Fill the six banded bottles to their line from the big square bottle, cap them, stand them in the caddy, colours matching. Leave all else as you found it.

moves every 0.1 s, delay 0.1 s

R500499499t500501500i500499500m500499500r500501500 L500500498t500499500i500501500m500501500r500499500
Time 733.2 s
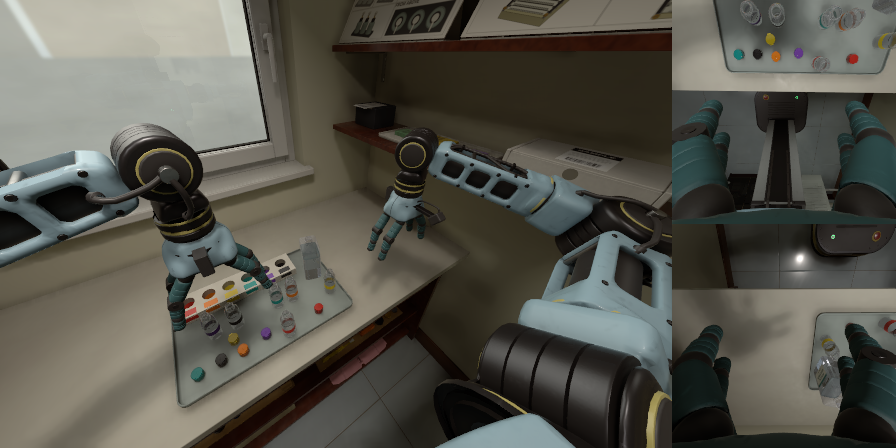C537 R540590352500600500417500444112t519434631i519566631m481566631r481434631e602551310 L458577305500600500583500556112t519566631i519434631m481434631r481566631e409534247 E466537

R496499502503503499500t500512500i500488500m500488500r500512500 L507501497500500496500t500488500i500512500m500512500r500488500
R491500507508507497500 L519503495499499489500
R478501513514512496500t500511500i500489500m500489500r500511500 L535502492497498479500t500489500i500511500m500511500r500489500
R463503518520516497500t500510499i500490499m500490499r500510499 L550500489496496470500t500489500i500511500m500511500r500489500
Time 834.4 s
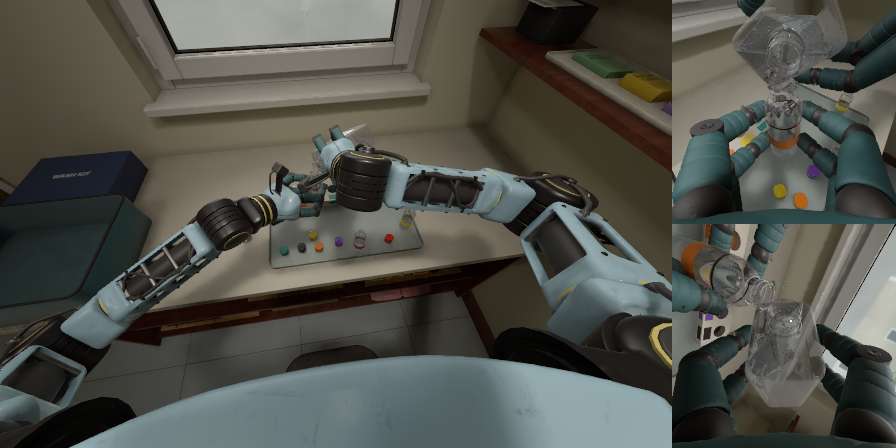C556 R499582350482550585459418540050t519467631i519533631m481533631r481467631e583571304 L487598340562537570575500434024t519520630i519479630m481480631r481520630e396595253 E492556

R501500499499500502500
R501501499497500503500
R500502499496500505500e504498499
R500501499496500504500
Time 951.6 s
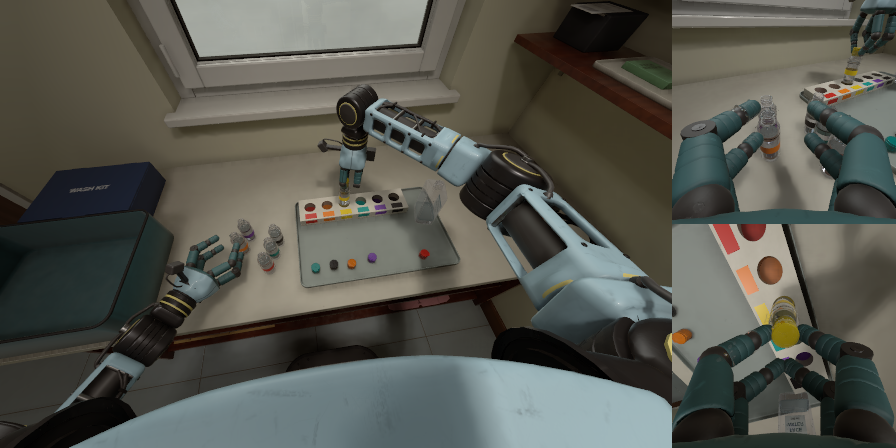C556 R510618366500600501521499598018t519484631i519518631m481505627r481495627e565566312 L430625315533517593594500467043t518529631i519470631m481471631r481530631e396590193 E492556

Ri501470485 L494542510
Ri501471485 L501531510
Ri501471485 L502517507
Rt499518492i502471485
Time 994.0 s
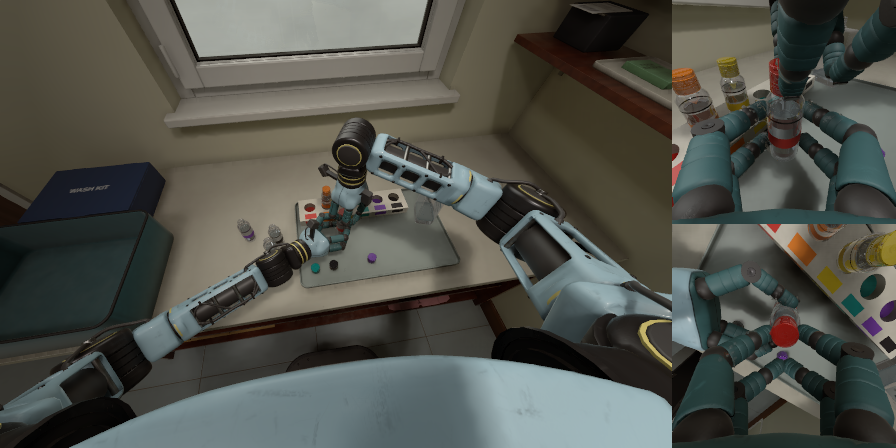C556 R507619335500600500572500569018t518484631i519518631m481505627r481494627e576578305 L503633339571521567568499427025t518521630i519480630m481479630r481522630e407606252 E492556

R490500495500562500500e489506500
R491500496500550500500
R495500498500532500500
hold
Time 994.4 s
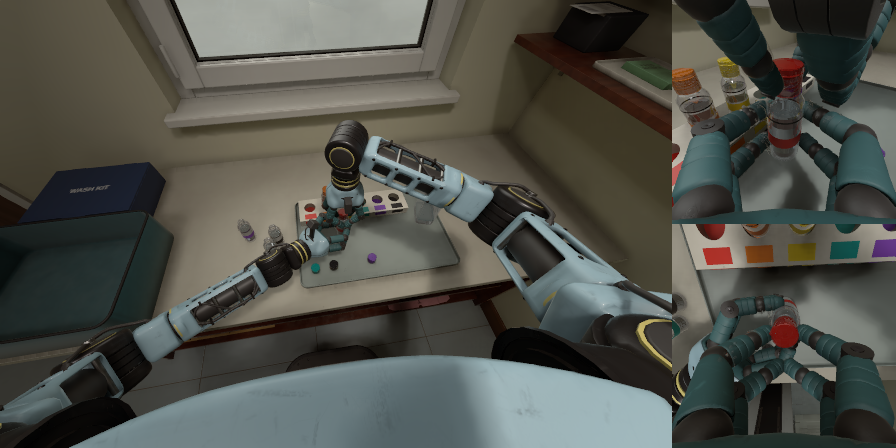C556 R504619334500600500600500507018t518484631i519518631m481505627r481494627e573579305 L503633339571521567568499427025t518521630i519480630m481479630r481522630e407606252 E492556

hold
hold
hold
R500500498500499500500t500513495i499478491m500489494r500511494
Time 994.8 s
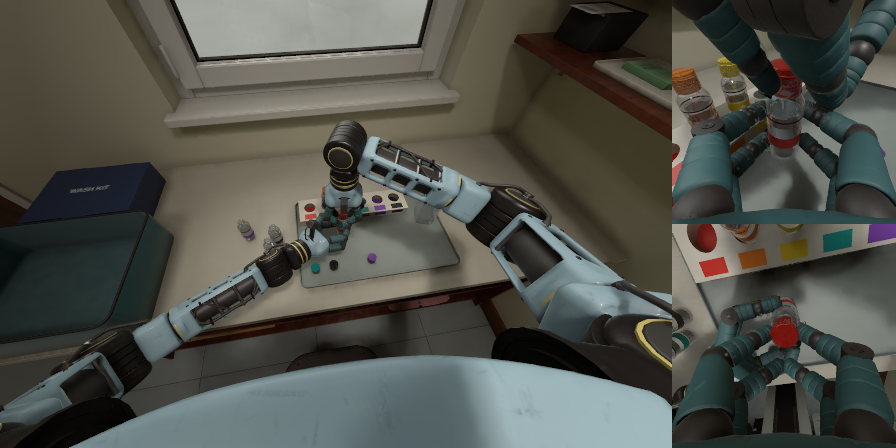C556 R503619334500600500600500499018t518484631i519518631m481505627r481494627e572580305 L503633339571521567568499427025t518521630i519480630m481479630r481522630e407607252 E492556

R501500498500496500500t500505498i500492497m500496498r500504498
R503500499500488500500t500499500i500501500m500501500r500499500
R505499499500478500500t500497500i500503500m500503500r500497500
R507499500500461500500t500496500i500505500m500505500r500495500
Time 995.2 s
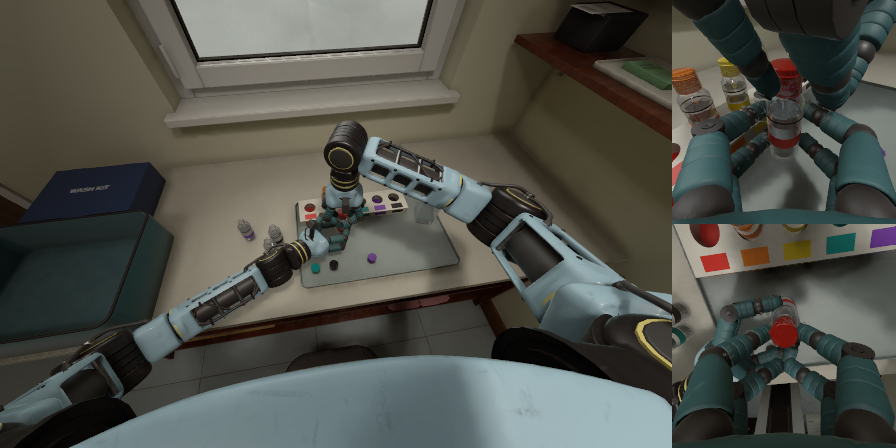C556 R504619334500600500600500507021t518482631i519519631m481507628r481493628e572580305 L503633339571520567569499427025t518521630i519480630m481480630r481522630e407607252 E492556

R509500502500446500500t500495500i500507500m500511502r500489502
R510500504500436500500t500495500i500504501m500512503r500488503
R510499506500433500500t500498500i500500501m500511503r500490503e508486504
R508499508500431500500i500498500r500493502e507486504
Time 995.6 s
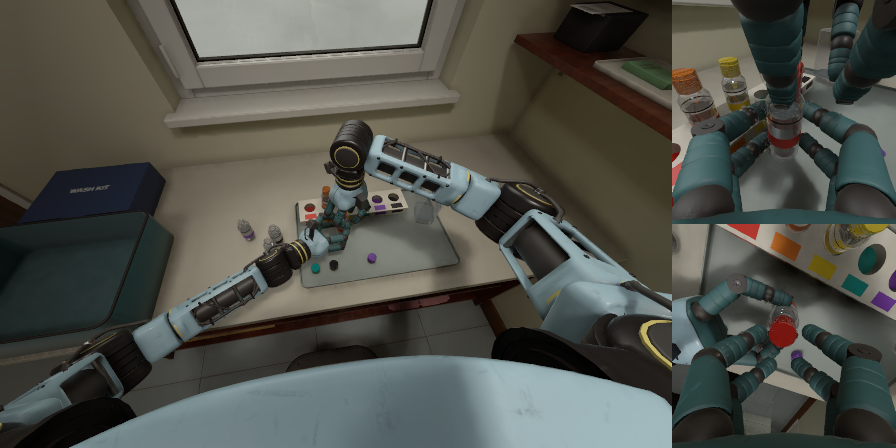C556 R507619335500600500577500564033t518476631i519525631m481517630r481483630e575578305 L503633339571520567569499427025t518521630i519480630m481480630r481522630e407607252 E492556

R506499509500431500500t500501500m500504501e505486504
R504499510500431500500
R501499510499431500500m500502500
R499499511500431501500r500499500
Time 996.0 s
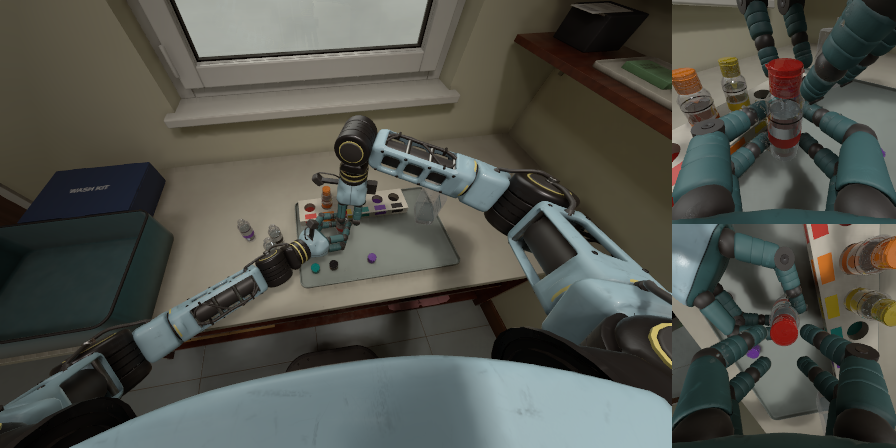C556 R508619339500600500506500600030t518477631i519523631m481522631r481478631e577573307 L503633339571520567569499427025t518521630i519480630m481480630r481522630e407607252 E492556

R497500510500431501500
R494500509500431501500
R492499507500432500500
R492499505500440500500e491492505
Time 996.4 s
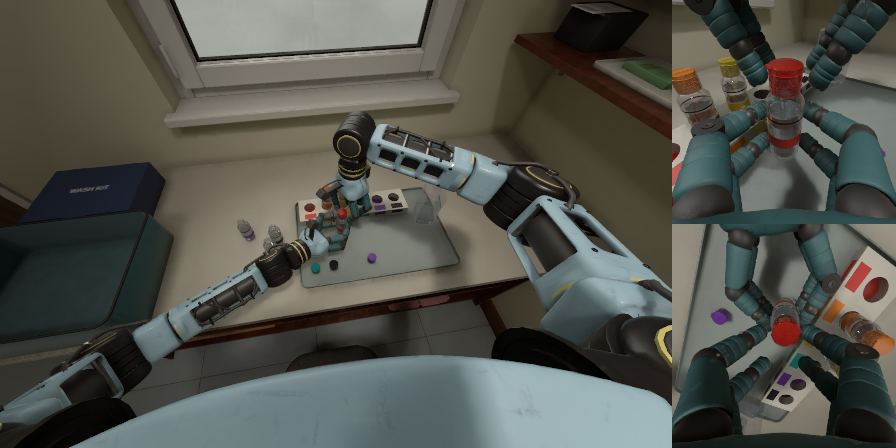C556 R508619342500600499439500580030t518477631i519523631m481523631r481478631e576570308 L503633339571520567569499427025t518521630i519480630m481480630r481522630e407607252 E492556

R493499503500451500500e492491505
R496499501500469500500
hold
R500499499500495500500
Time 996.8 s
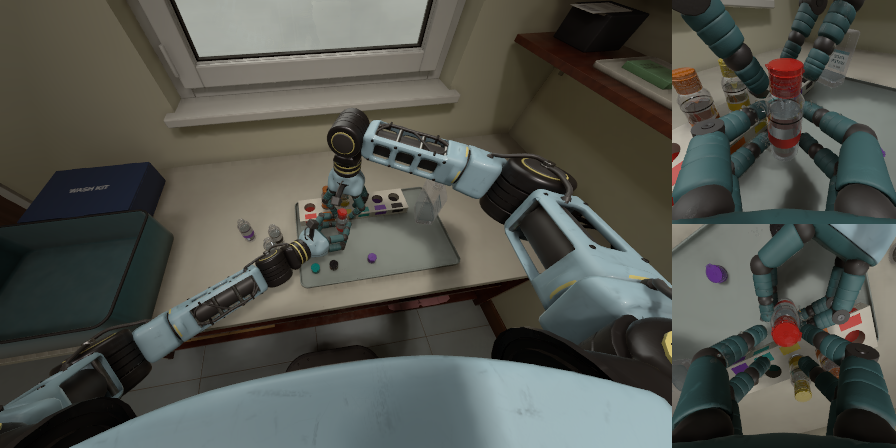C556 R505619344500600499404501528030t518477631i519523631m481523631r481477631e573567309 L503633339571520567569499427025t518521630i519480630m481480630r481522630e407607252 E492556

hold
hold
hold
R499500499t500511500i500489500m500489500r500510500
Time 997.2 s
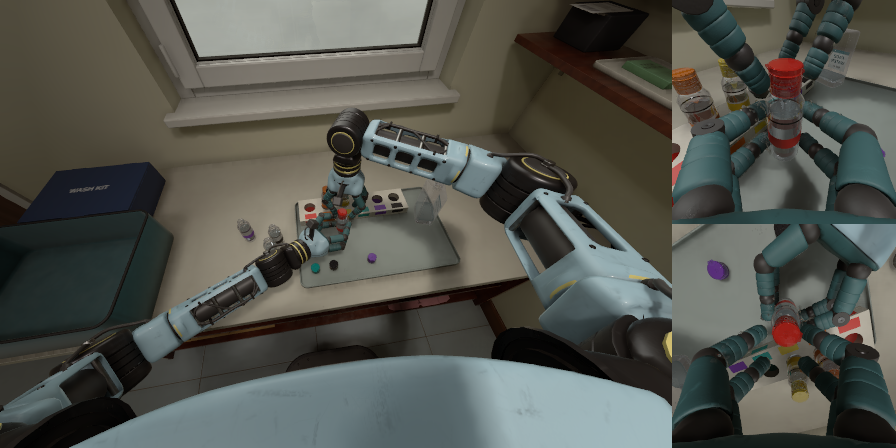C556 R505619344500600499403501526030t518477631i519523631m481523631r481477631e573567310 L503633339571520567569499427025t518521630i519480630m481480630r481522630e407606252 E492556

R498501499501501500500t500506498i500491498m500491498r500509498
Rt500514495i500479492m500479492r500521492
R499500498500502500500t500519490i500469483m500473484r500528484
R500500498500502500500t500521490i500468482m500474484r500527484
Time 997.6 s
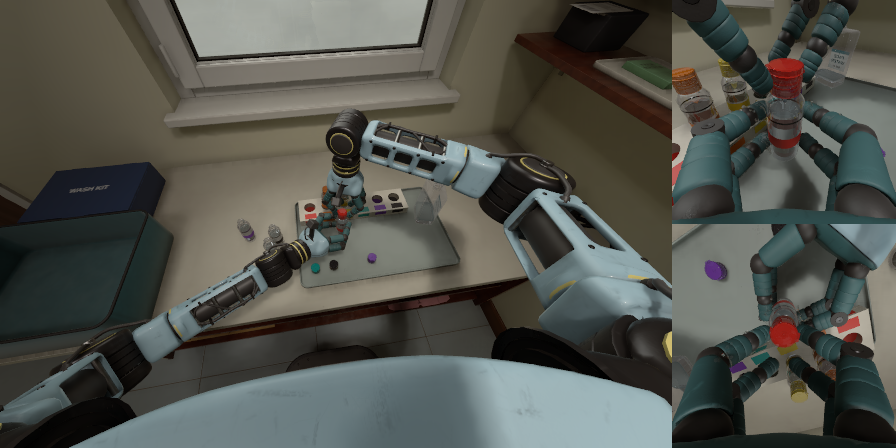C556 R505619344500600500404500527019t518482630i519518631m481509627r481491628e573567310 L503633339571520567569499427025t518521630i519480630m481480630r481522630e407606252 E492556

R500499498500503500500t501523489i500466481m500479488r500521487
R500499499500503500500m500480489r500520488
R501499499500506500500
R502499498500516500500t500522490m500480488
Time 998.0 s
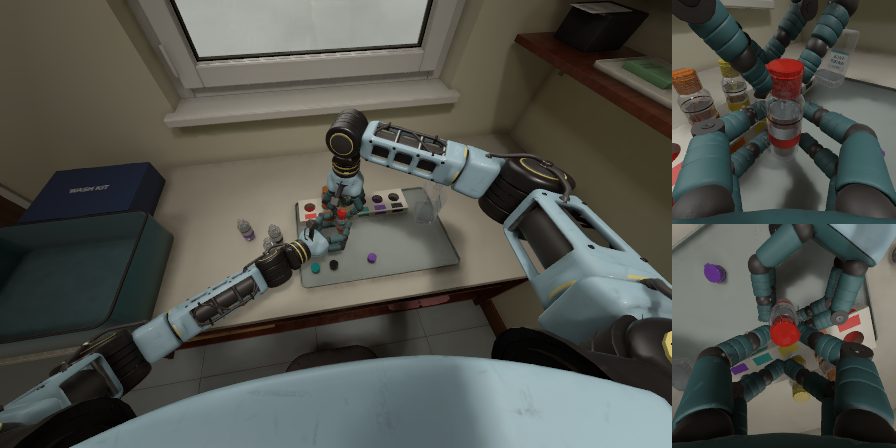C556 R505619344500600500405500530017t519484630i519517630m481505626r481495626e573567310 L502633339571520567568499427025t518521630i519480630m481480630r481522630e407607252 E492556

R504499496500528500500
R506500495500541500500
R507500494500551500500
R506500492500556500500
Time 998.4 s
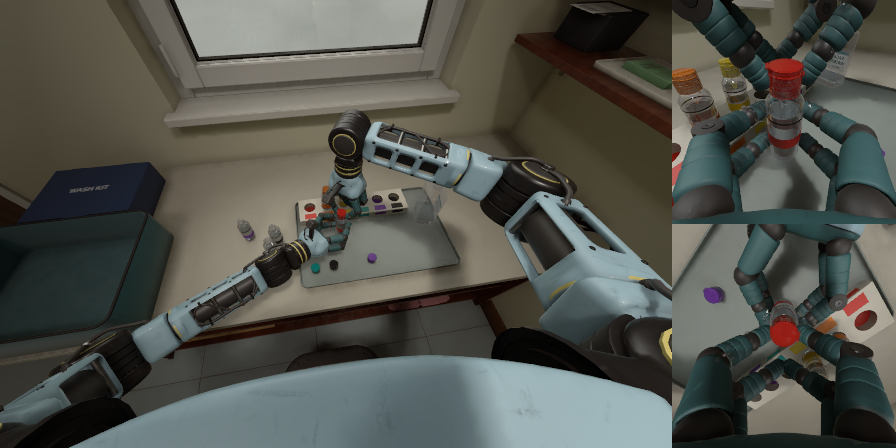C556 R506619343500600499421500561018t518483630i519517630m481505626r481495626e574569309 L502633339572520567568499427025t518521630i519480630m481480631r481522630e407607252 E492556

R505499491500558500500
R503499490500559499500e504505497
R502499490500559499500
R500500490500559500500
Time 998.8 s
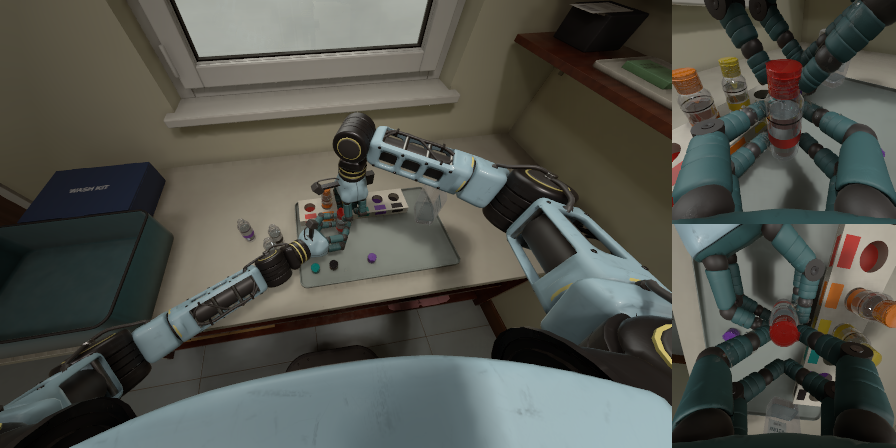C556 R508619341500600499469501595018t518483630i519517630m481505626r481495626e576571307 L502633339572520567568499427025t518521630i519480630m481480631r481522630e407607252 E492556

R499500490500559500500 Li500525489
R497500491500557500500
R496499492500554500500
R496499493500548500500
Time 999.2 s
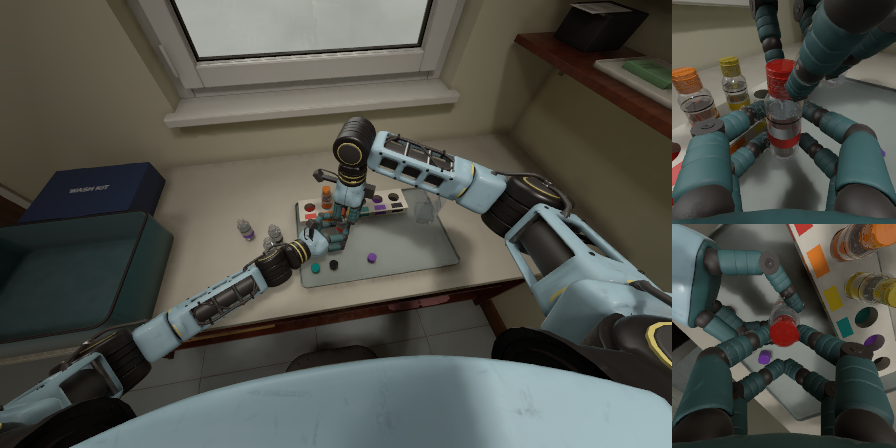C556 R508620337500600499537500593018t518483630i519517630m481505626r481495626e576574306 L502633339571520567569499427025t518520630i519480631m481480631r481522630e407606252 E492556

R496499494500542500500
R496500495500535500500e495503500
R496500497500530500500
R496499497500527499500
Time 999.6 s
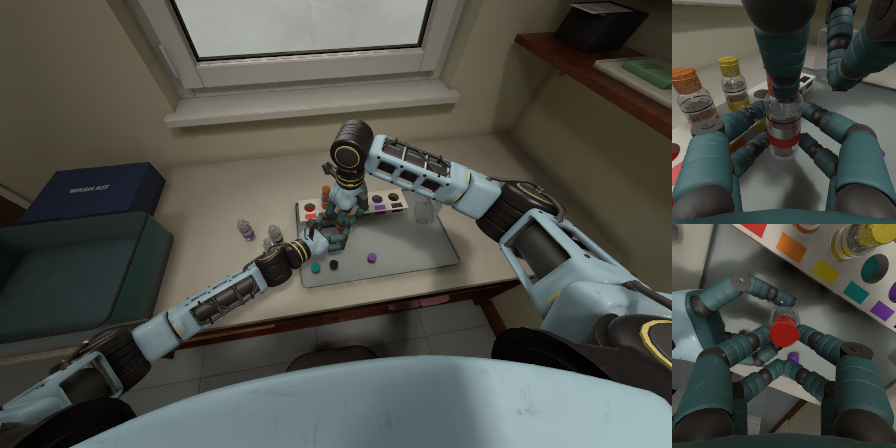C556 R506620335500600499578501562018t518483630i519517630m481505626r481495626e575577305 L503633339572521567568499427025t518520630i519479631m481479631r481521630e407606252 E492556

R496499497500524500500
R498499498500516500500
R499500499500509500500
hold
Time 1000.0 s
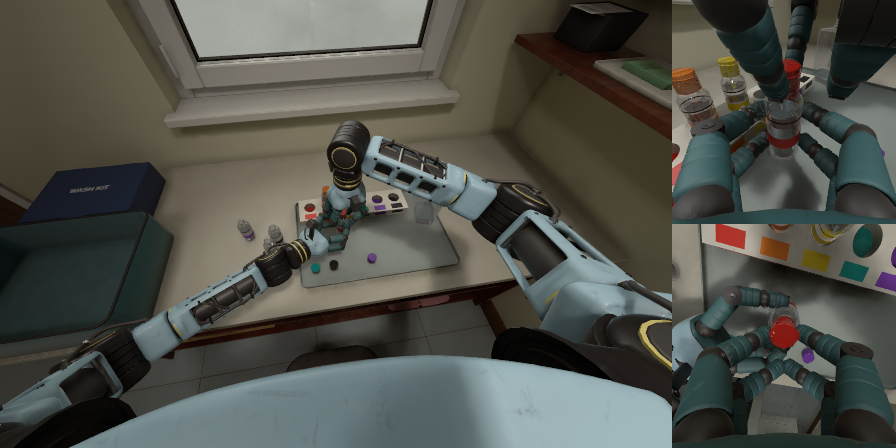C556 R505620335500600499593500538018t518483630i519517630m481505626r481495626e574578305 L503633339572521566568499427025t518520630i519479631m481479631r481521630e407606252 E492556

hold
R500499499500499500500 L500499499500500500500
hold
hold
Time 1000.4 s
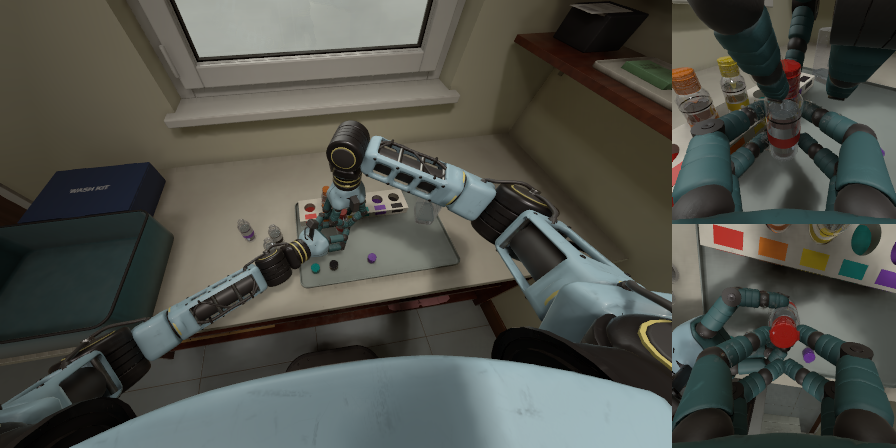C556 R505620335501600499593500537018t518483630i519517630m481505626r481495626e574578305 L503633339572521566568499426025t518520630i519479631m481479631r481521630e407606253 E492556

hold
hold
Lt500492498i500515495m500515495r500487496
L500499498t500499500i500501500m500501500r500499500
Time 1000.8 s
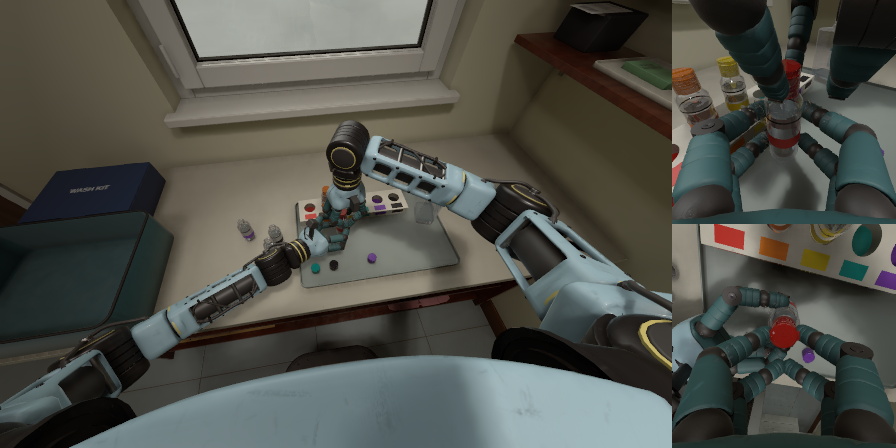C556 R505620335501600499593500538018t518483630i519517630m481505626r481495626e574578305 L503633339572521566568499426025t518520630i519479631m481479631r481521630e406606253 E492556

L499499498t500502500i500498500m500498500r500502500
R500497499 L497499497t500504500i500497500m500497500r500504500
R498487500500503500500 L490496490t500510500i500491499m500491499r500510500
R496473503500505500500e495484508 L482491482t500513501i500489499m500489499r500513500
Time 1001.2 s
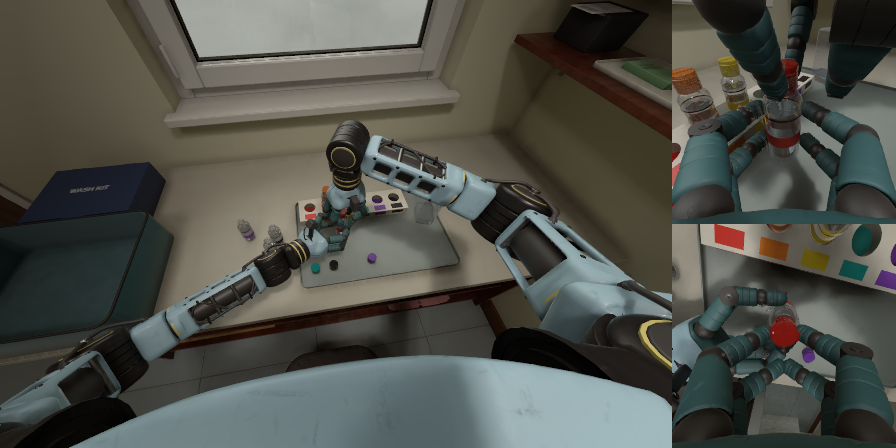C556 R505619335501600499593500537017t518484630i519517630m481505626r481495626e574578305 L502633338572521566568499427033t518524630i519475632m481475631r481524630e406606253 E492556

R490459507500509500500e491468514 L474478478t500509501m500491500r500509501
R484451512501513501500e485460517 L470465477501499499500i500496500m500496500r500504501
R475455519501517501500 L467458480501498499500
R467465526501519501500i500466480 L464457482501497499500
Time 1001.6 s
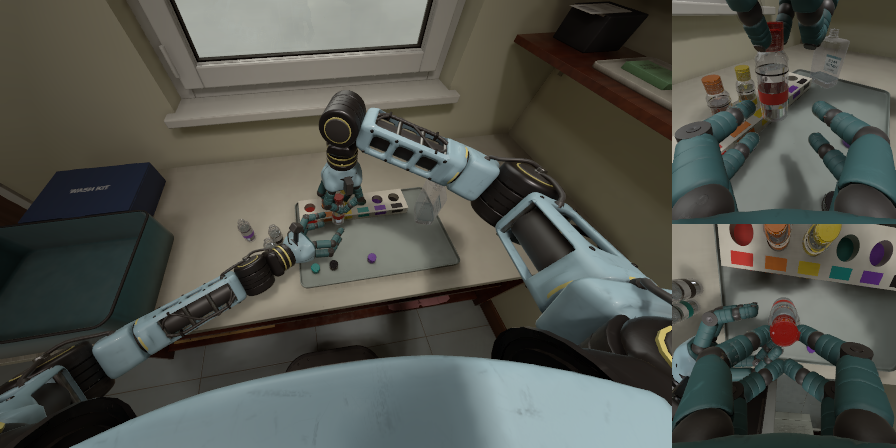C556 R501606338500600499597500526017t518484630i519517630m481505626r481495626e571570309 L493625331571521567569499427052t518534631i519466631m481466631r481534631e398602247 E492556

R459480533501521501500 L453465481501497499500
R455495536501522501500 L442476477502496499500
R458512533501522501500 L432487474502496499500
R464527528501520501500 L429496472502496499500
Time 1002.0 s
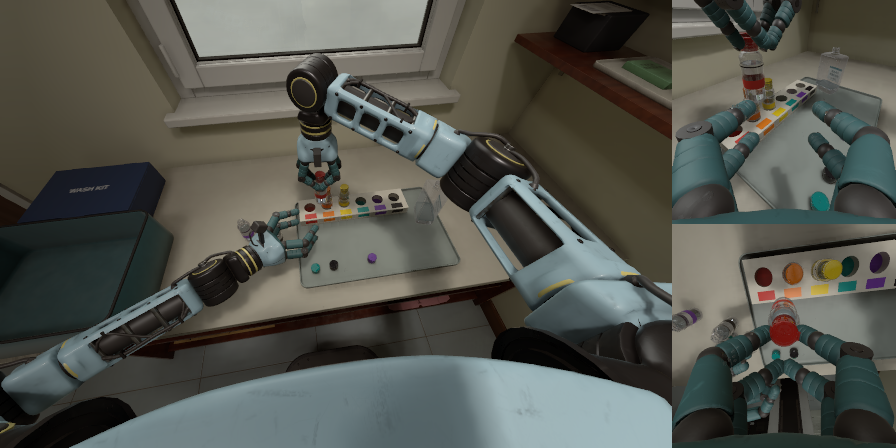C556 R487600350499600499600501502017t519484630i519517630m481505626r481495626e555562313 L476614325568519570572499430052t518534631i519466631m481466631r481534631e385592237 E492556

R474538521502517500500 L432506472502496499500
R484543514502513500500 L439517475502496499500
R491539509502509501500 L452533480502496499500e513503456
R496531505 L464546487502496500500e520518470
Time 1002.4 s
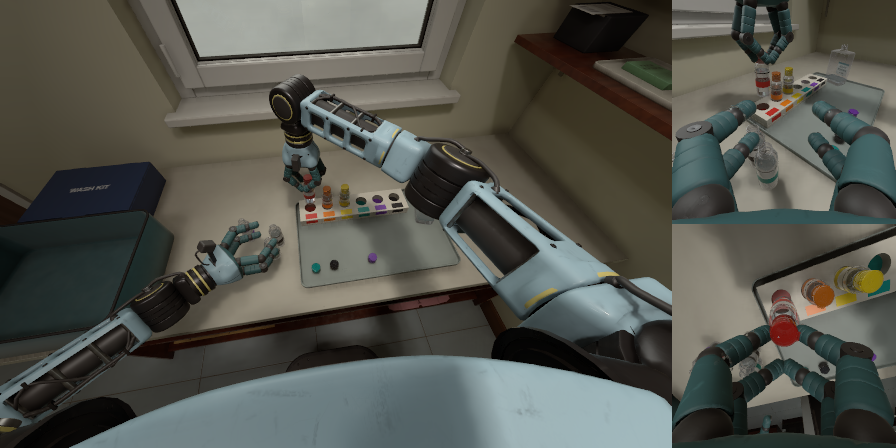C556 R479612357499600500598501482017t519484630i519517630m481505626r481495626e541563311 L454617316566517573574499433052t518534631i519466631m481466631r481534631e380582216 E492556

R499519502 L479554494
R500509500 L491554501501498500500
L501544505
L506532507
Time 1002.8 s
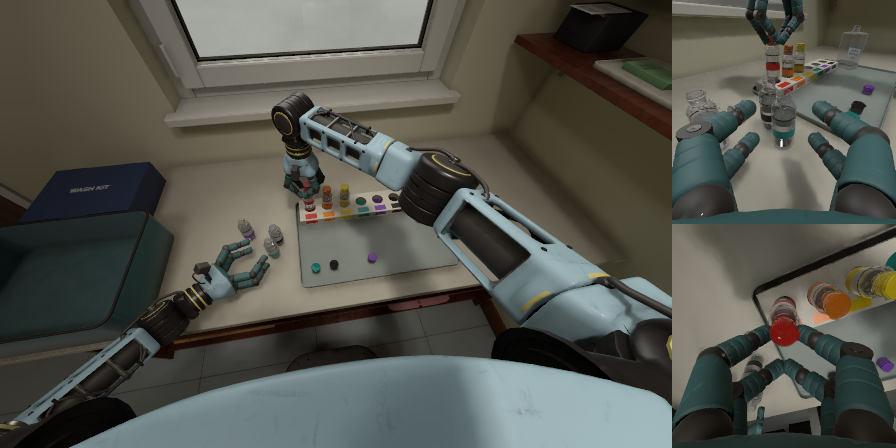C556 R477618358498600501598502480017t519484630i519517630m481505626r481495626e538566310 L446634315564515575576500435052t518534631i519466631m481466631r481534631e387590209 E492556

L506517505
hold
L502502500
hold
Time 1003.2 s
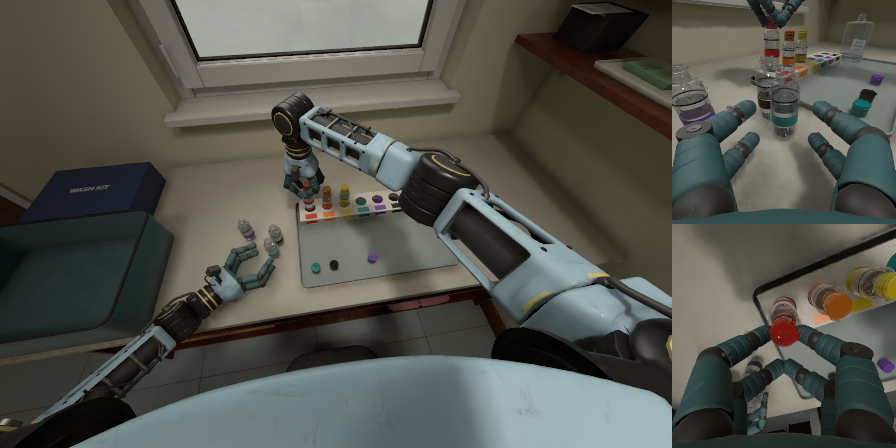C556 R477619358498600501598502480017t519484630i519517630m481505626r481495626e538566310 L448640317564515576576500436052t518534631i519466631m481466631r481534631e391595211 E492556

hold
hold
hold
hold
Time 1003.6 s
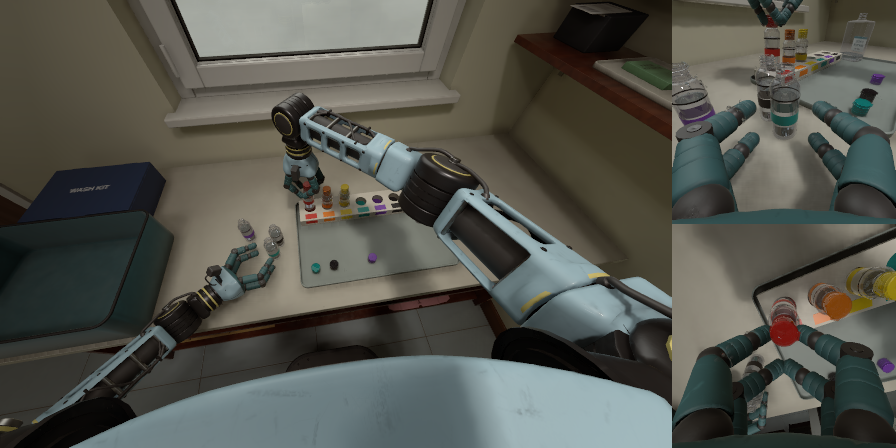C556 R477619358498600501598502480017t519484630i519517630m481505626r481495626e538566310 L448641317564516576577500436052t518534631i519466631m481466631r481534631e391595212 E492556

hold
R502499499
hold
hold
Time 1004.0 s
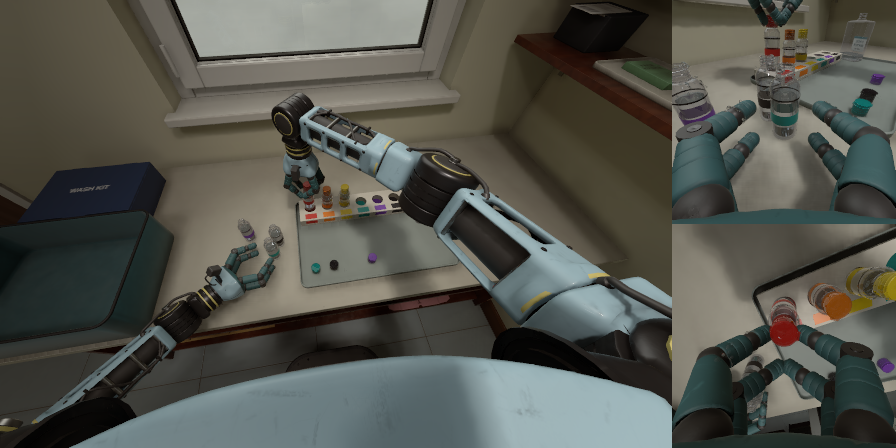C556 R478619358498600501598502480017t519484630i519517630m481505626r481495626e538566310 L448641317564516576577500436052t518534631i519466631m481466631r481534631e391595212 E492556

hold
L502499499t500495500i500505500m500505500r500495500
R501500498500500499500 L503499501
R500502497500500498500 L505500503t500495500i500505500
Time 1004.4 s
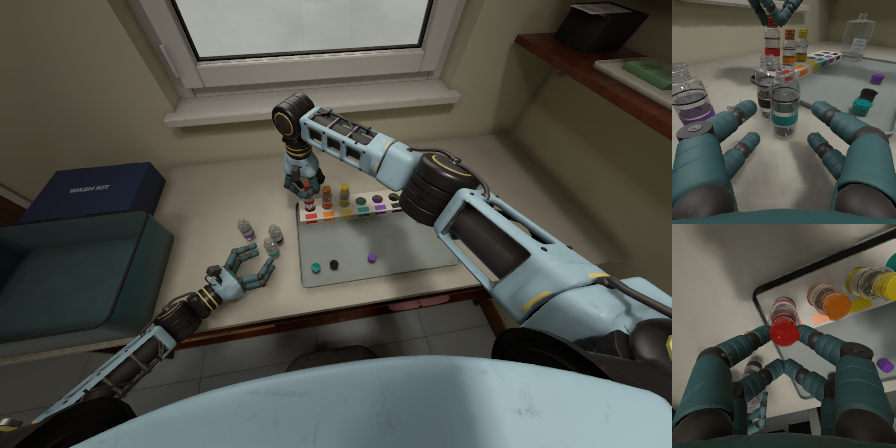C556 R478619358498600501598502480017t519484630i519517630m481505626r481495626e539566310 L448641317564516576577500436048t518532631i519468631m481468631r481532631e391595212 E492556

R500503496500500498500 L505500504t500495500i500508499m500508499r500492499
R501504497 L506500504t500498500i500503500m500503500r500496499
R501504498500500499500 L506500504500499500500t501500500i500499500m500500501r500500499
R501504499 L506500504t500501500i500498500m500498500r500502500
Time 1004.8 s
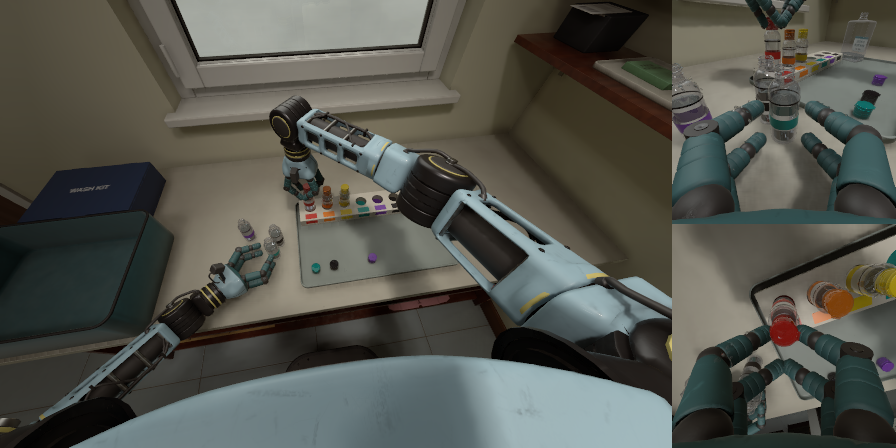C556 R477620357500600501598500480017t519484630i519517630m481505626r481495626e538566309 L449641318564516576577500436037t518527631i519474631m481474631r481526631e391596213 E492556

R501504499 L506500505t500501500m500498500
R501505499t500521491i500465479 L506500505
R502505499 L506500505
R502505499 L505500504
